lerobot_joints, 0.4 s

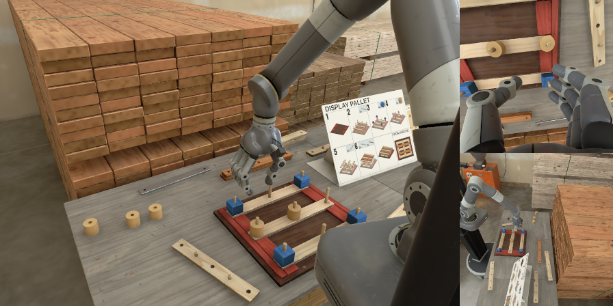R joints 5 29 26 115 -26 45 -82, 519 163 157, -1 6 -100, -17 98 6, 56, tips 0 -40 176, 30 38 178, 0 39 178, -30 38 178. Torso joints 855. Base. Camera -261 429 701, 85 -20 -48, -23 -97 0
{"j1.pos": 4.7, "j2.pos": 29.4, "j3.pos": 26.3, "j4.pos": 114.7, "j5.pos": -26.2, "j6.pos": 45.2, "j7.pos": -81.9, "grip.pos": 36, "thumb_x.pos": 0.0, "thumb_y.pos": -40.1, "thumb_z.pos": 176.0, "index_x.pos": 30.3, "index_y.pos": 37.8, "index_z.pos": 178.1, "middle_x.pos": 0.0, "middle_y.pos": 38.7, "middle_z.pos": 178.4, "ring_x.pos": -30.3, "ring_y.pos": 37.8, "ring_z.pos": 177.8, "t1.pos": 855.0, "forward.pos": 0.0, "left.pos": 0.0, "turn_left.pos": 0.0}

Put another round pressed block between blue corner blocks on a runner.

{"j1.pos": -9.8, "j2.pos": 36.0, "j3.pos": 23.2, "j4.pos": 102.4, "j5.pos": -28.8, "j6.pos": 50.8, "j7.pos": -65.8, "grip.pos": 37, "thumb_x.pos": 0.0, "thumb_y.pos": -40.0, "thumb_z.pos": 175.6, "index_x.pos": 30.3, "index_y.pos": 37.6, "index_z.pos": 178.1, "middle_x.pos": 0.0, "middle_y.pos": 38.6, "middle_z.pos": 178.5, "ring_x.pos": -30.3, "ring_y.pos": 38.2, "ring_z.pos": 177.8, "t1.pos": 855.1, "forward.pos": -0.2, "left.pos": 0.0, "turn_left.pos": 0.0}
